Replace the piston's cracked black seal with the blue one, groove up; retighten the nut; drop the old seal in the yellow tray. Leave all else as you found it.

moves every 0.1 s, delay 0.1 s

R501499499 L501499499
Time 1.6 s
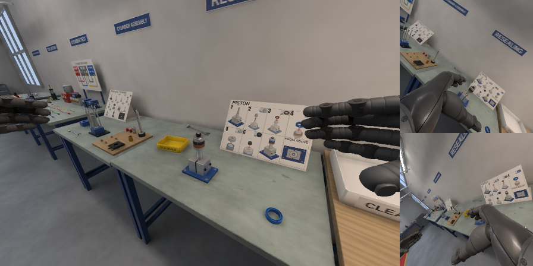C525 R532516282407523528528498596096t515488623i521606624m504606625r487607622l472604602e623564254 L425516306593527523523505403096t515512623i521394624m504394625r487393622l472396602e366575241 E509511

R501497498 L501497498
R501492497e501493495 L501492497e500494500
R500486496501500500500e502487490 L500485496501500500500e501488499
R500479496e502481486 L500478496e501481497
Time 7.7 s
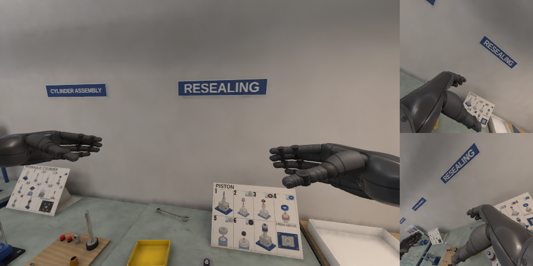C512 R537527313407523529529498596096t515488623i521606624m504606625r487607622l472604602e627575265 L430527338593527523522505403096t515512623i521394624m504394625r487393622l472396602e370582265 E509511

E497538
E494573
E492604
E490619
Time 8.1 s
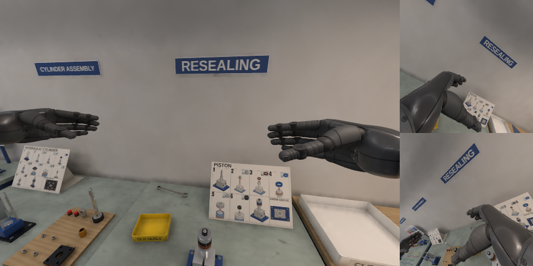C522 R536523314407523527527498596096t515488623i521606624m504606625r487607622l472604602e627571266 L428523337593527524524505403096t515512623i521394624m504394625r487393622l472396602e370578263 E508521

E490616
E492593
E495558
hold
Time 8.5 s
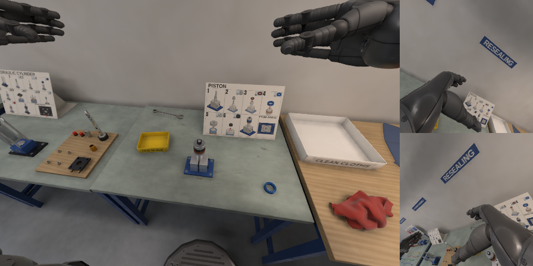C548 R533513319406523524524498597096t515488623i521606624m504606625r487607622l472604602e625561275 L424513337592527528527505404096t515512623i521394624m504394625r487393622l472396602e368568262 E506547

hold
hold
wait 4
Rr500498500
Ri501500500m501500500r500475500l501490505
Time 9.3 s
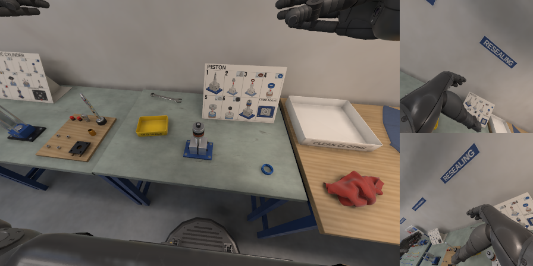C551 R532512319406523523523498597096t515488623i521606624m504606625r487607622l472604602e625560276 L423512338592527528528505404096t515512623i521394624m504394625r487393622l472396602e368567262 E506550

Ri502500500m502500500r501445484l504460505
Ri502500500r502442458l507438483
Rr502465448l506451456
Rr501489468l503479458
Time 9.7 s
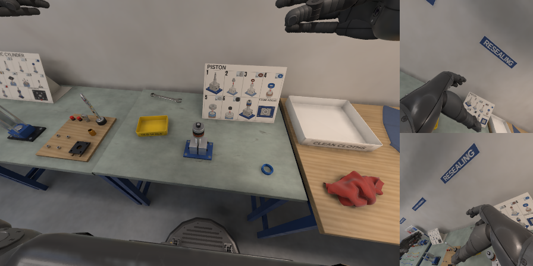C551 R532512319406523523523498597096t515488623i523605624m505606625r488561613l475574609e625560276 L423512338592527528528505404096t515512623i521394624m504394625r487393622l472396602e368567262 E506550

Rl500499479
Rr501500498l500500494
Rr501500498l501500498
Rr500500498l501500498 Li499500500m500508500r500503501
Rr500500498l500500498 Li497500500m500530494r500525500l501510505
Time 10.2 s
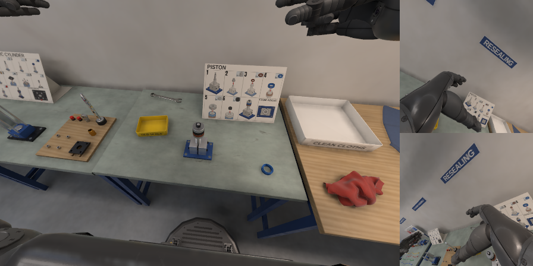C551 R532512319406523523523498597096t515488623i523606624m506606625r490540569l479538563e625560276 L423512338592527528528505404096t515512623i521394624m504394625r487393622l472396602e368567262 E506550

Rr500500498l500500498 Li495500500m501552474r501555484l504540505
Li495500500m502549454r502557458l507562483
Rr500501499 Lm502527459r502535448l506549456
Lm501508477r501511468l503521458
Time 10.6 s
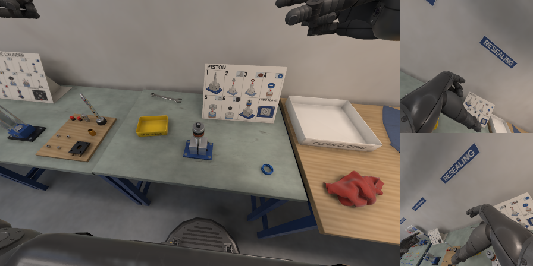C551 R532512319406523523523498597096t515488623i523606624m506606625r490539567l479539560e625560276 L423512338592527528528505404076t515512623i516395624m505448597r488450603l476441605e368567262 E506550

Ll500501479
Lr501500498l500500494
Lr501500498l501500498
Lr500500498l501500498
Lr500500498l500500498
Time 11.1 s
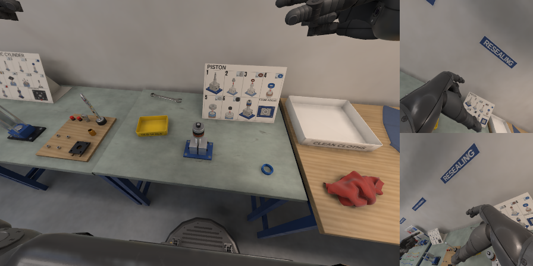C551 R532512319406523523523498597096t515488623i523606624m506606625r490540566l479539560e625560276 L423512338592527528528505404072t515512623i515395624m506456575r490460569l479462563e368567262 E506550

Lr500500498l500500498
hold
R500501501500500499500t500503501i500494501m500497500 L502501500501500501500t500497501i500508502r500499499l500499499
R496510505499499494500t500508501i500489501m500492500 L504511502504502505500t500492502i500514502
R492520510498499488500t500512501i500486500m500488500 L508522504507505510500t500489501i500516501
R487531516497498483500t500512500i501488500m500488500 L512533507511507515500t500488500i500511500
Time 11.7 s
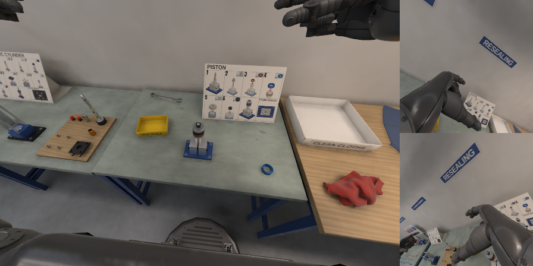C551 R532513320406526523523497597094t515491624i523598625m506603625r490540566l479539560e624560277 L424513338592529528527507404064t515509624i515403626m506456575r490460567l479461560e369569263 E506550

R484537520497498479500t500511500i501488500m500488500 L514539508513508519500t500490500i500503500
R481542522496497476500t500512500i500487500m500488500 L515543508515509520500t500498500i500504500r500500499
R480544522496497474500t500514500i500488500m501488500 L515544508515509520500t500487500i501516499m500500497r500500497l500500498
R480546522496497473500t500512500i500490500m501488500 L515545507515509521500t500496500i500501500m500500499r500501500l500501500
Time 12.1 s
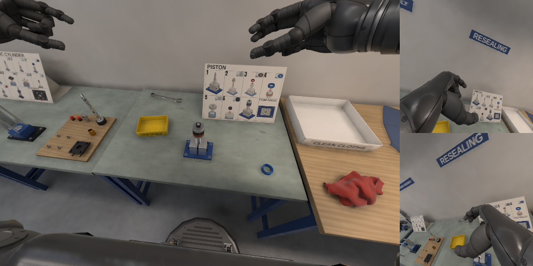C551 R526528327416551518519496598062t515507624i524581625m506586625r490540566l479539560e620558283 L428529340586545525513528405047t515496625i515413626m506456575r490459566l479461560e373580265 E506550

R480546522496497473500t500510500i500495500m500489500 L515543507515509521500t500489500i500505500m500500499r500500499l500500499
R479546521496497474500t500502500i500497500m500495500 L516543506515509521500t500503500i500492500m500500502r500500501l500500501
R479546521496498474500t500503500m500497500 L516544506515509520500
R478547522496498473500t500501500i500499500l500501499 L516545506516509521500i500494500m500500501
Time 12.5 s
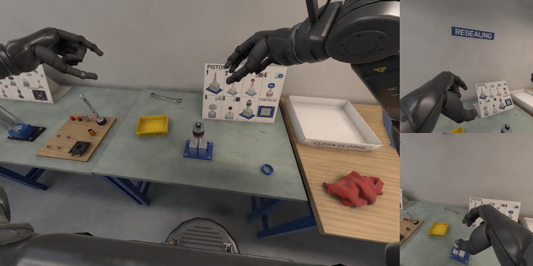C551 R518548336440579511512496599038t515520624i524572625m506573625r490540566l479539560e610555293 L434547343573563526490548413035t515488625i515420626m506456573r490460565l478461559e378591265 E506550

R478547522496497473500t500508499i499495500m500495499r500500498l500501498 L516544506516509521500
R478548522496497474500t500501500i500499500m500499500r500500499l500500499 L516544506515509521500
R479548521497497475500t499500500i500501500 L516545506515509521500
R482550518497498478500t500498500r500500501l500500501 L517545505515509521500
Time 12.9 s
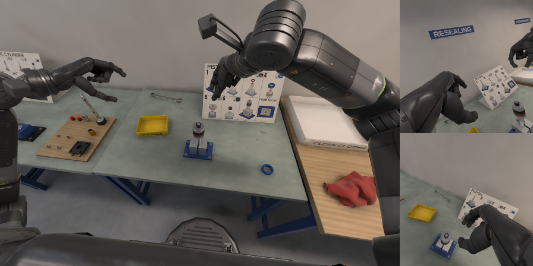C551 R510568344472596504507498600030t515524624i523569625m507570625r490540565l479539559e595552303 L439566347557575532465558427043t515493625i515414626m506456574r490460566l478461560e383599263 E506550

R485551514498498482500 L517545505516509520500
R490549509499499488500 L517544504516509520500
R495545505500499493500e487521503 L517544504515509520500
R499538501500500497500 L516543504515509520500
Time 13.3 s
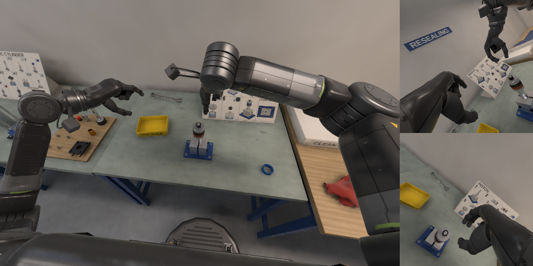C551 R505589350497600500504500600034t515522624i524571625m507571625r490540566l479539560e582554308 L445585349540581543440558445043t515493625i515414626m506456574r490460566l478461560e387605259 E506550

R500529499 L514541504514508519500
R501516499 L512534503512507516500
L510526502509505512500
L506515501505503507500
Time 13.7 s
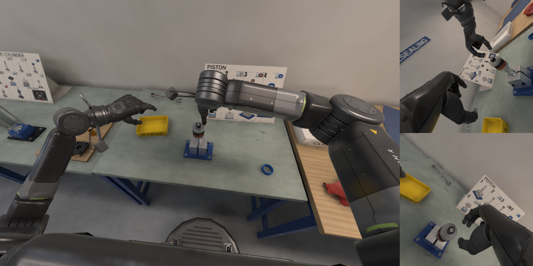C551 R504601351500600500504500600034t515522624i524571625m507571625r490540566l479539560e581561308 L449601352524580554421549463043t515493625i515414626m506456574r490460566l478461560e390609256 E506550

hold
hold
L500498499500500500500
hold
L501499499
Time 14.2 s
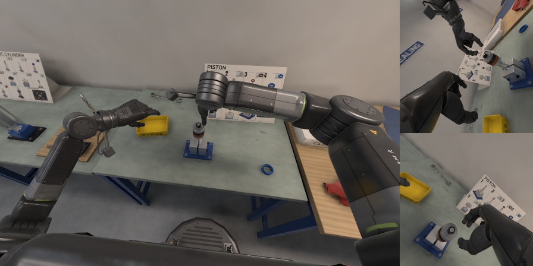C551 R504601351500600500504500600034t515522624i524571625m507571625r490540566l479539560e581561308 L450605352521579557417546467043t515493625i515414626m506456574r490460566l478461560e390610256 E506550

hold
hold
R501498499 L502498499
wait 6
R501506498
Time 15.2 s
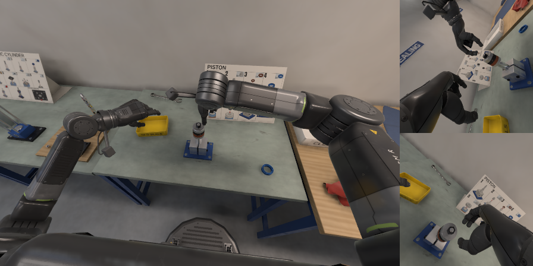C551 R504601351500600500504500600034t515522624i524571625m507571625r490540566l479539560e581561308 L451605352521579557417546467043t515493625i515414626m506456574r490460566l478461560e390610256 E506550

R502513498
R502519498
R501517497
R500511490
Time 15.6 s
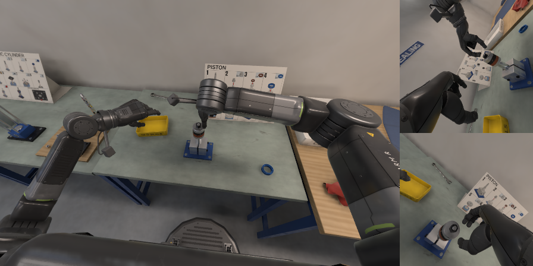C551 R504607351500600500504500600034t515522624i524571625m507571625r490540566l479539560e581563308 L451605352521579557417546467043t515493625i515414626m506456574r490460566l478461560e390610256 E506550

R496504484
R478500488
R460499498
R463499515
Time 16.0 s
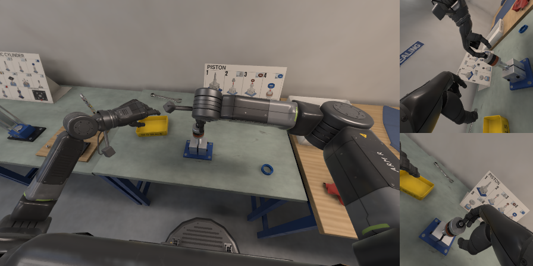C551 R499609347500600500505500600037t515522624i523576626m507571625r490540566l479539560e579565308 L450605352521579557417546467043t515493625i515414626m506456574r490460566l478461560e390610256 E506550

R486499526
R522498521e516501497
R544498505e538503491
R539499483e536504490
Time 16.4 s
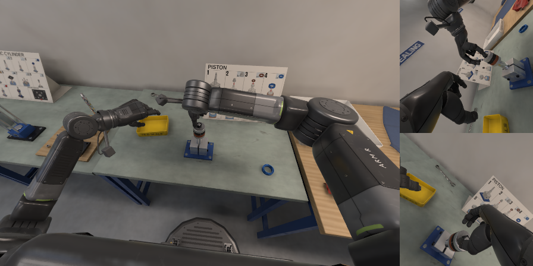C551 R498608354500600500504500600036t517520624i524571625m507571625r490540566l479539560e573564310 L451605352521579557417546467043t515493625i515414626m506456574r490460566l478461560e391609256 E506550

R515499472t496505500e516503495
R477499477t499502500
R456499494 L498500499
R462499514
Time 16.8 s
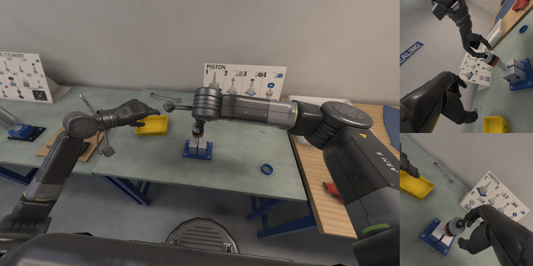C551 R499608347500600501504499600036t515522624i523576626m507571625r490540566l479539560e578565308 L450605352521579557417546467043t515493625i515414626m506456574r490460566l478461560e389610256 E506550

R486500525
R523499522
R544498505
R538498483e535504490
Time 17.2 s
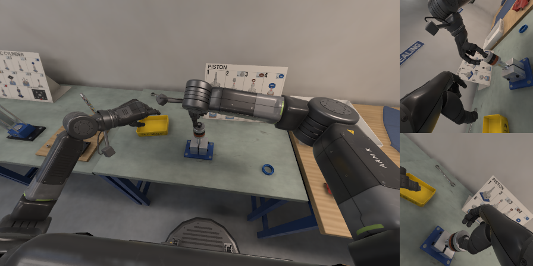C551 R498608354500600500504500600035t519521625i524571625m507571625r490540566l479539560e573564310 L451605352521579557417546467043t515493625i515414626m506456574r490460566l478461560e391610256 E506550

R516500472
R478500477
R456499494
R462499514
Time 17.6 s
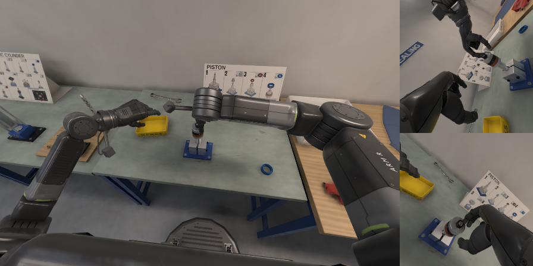C551 R499609347500600501505499600036t515522624i523575626m507571625r490540566l479539560e578566308 L450605352521579557417546467043t515493625i515414626m506456574r490460566l478461560e389610256 E506550

R485499526
R522499522
R544498505
R539499483e536505490
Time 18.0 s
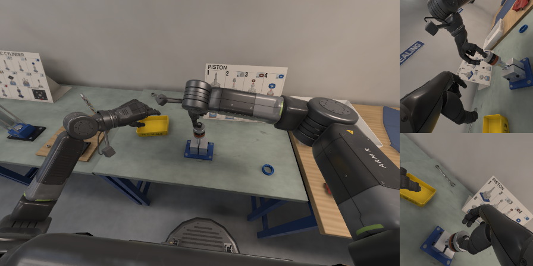C551 R498609354500600500504500600035t518521625i524571625m507571625r490540566l479539560e573564310 L451605352521579557417546467043t515493625i515414626m506456574r490460566l478461560e392610256 E506550

R516499472
R478499477
R456498494
R462499514
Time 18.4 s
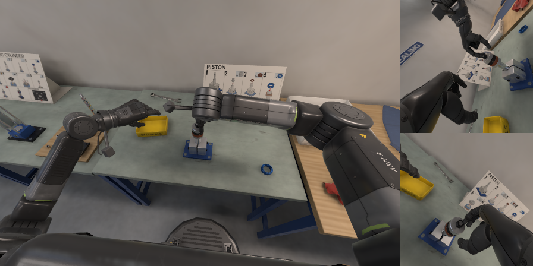C551 R499608347500600501505499600036t515522624i523575626m507571625r490540566l479539560e578566308 L450605352521579557417546467043t515493625i515414626m506456574r490460566l478461560e389610256 E506550

R485500526
R522499521
R544498505
R538498483e537504490
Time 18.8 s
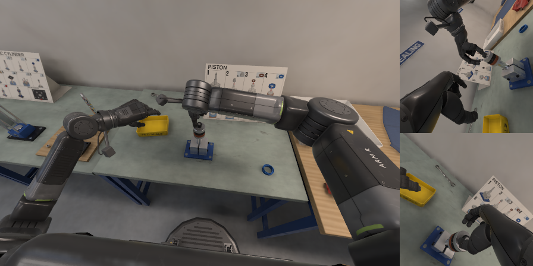C551 R498608354500600500504500600035t518521625i524571625m507571625r490540566l479539560e573564310 L451605352521579557417546467043t515493625i515414626m506456574r490460566l478461560e392610256 E506550

R516499472e515505495
R478499476e483506504
R457499493
R462499515
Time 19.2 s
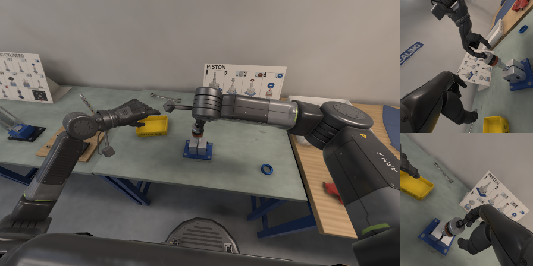C551 R502608347500600501504499600035t515522624i523572626m507571625r490540566l479539560e578565308 L450605352521579557417546467043t515493625i515414626m506456574r490460566l478461560e389610256 E506550

R485499526
R522498522
R542498506
R527499492
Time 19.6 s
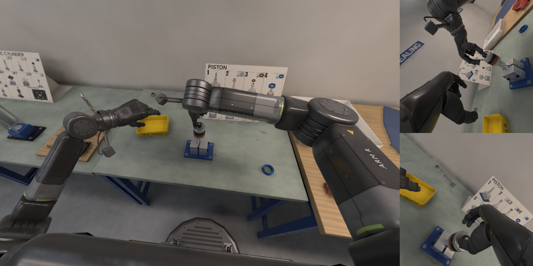C551 R498608354500600500504500600035t519521625i524571625m507571625r490540566l479539560e573564310 L451605352521579557417546467043t515493625i515414626m506456574r490460566l478461560e391610256 E506550

R500500487
R483500489t498502500
R489499495
hold
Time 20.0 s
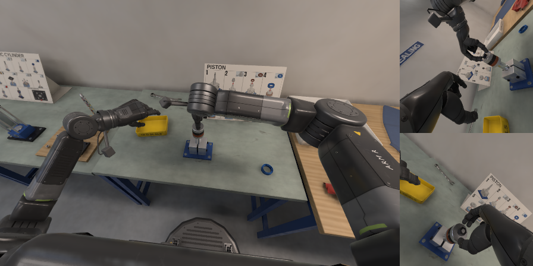C551 R498608351500600500504500600034t515522624i524571625m507571625r490540566l479539560e576564309 L451605352521579557417546467043t515493625i515414626m506456574r490460566l478461560e390610256 E506550

hold
hold
hold
R512500498
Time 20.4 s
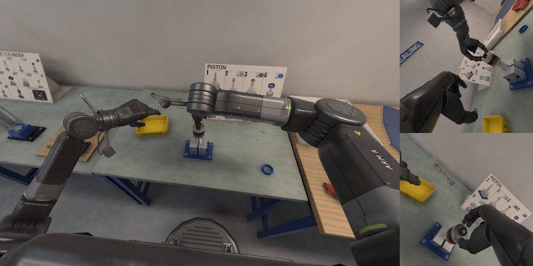C551 R498608351500600500504500600034t515522624i524571625m507571625r490540566l479539560e576564309 L451605352521579557417546467043t515493625i515414626m506456574r490460566l478461560e390610256 E506550

R521501497
R520501490
R506499484
R479499487e479504505
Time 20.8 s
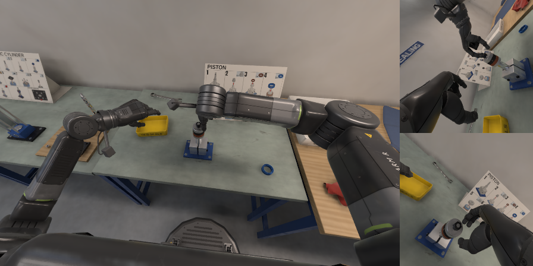C551 R504608348500600500504500600034t515523624i524571625m507571625r490540566l479539560e581564307 L451605352521579557417546467043t515493625i515414626m506456574r490460566l478461560e390610256 E506550

R458499498e459503510
R462499515e461500509
R485499526e483498504
R522498522
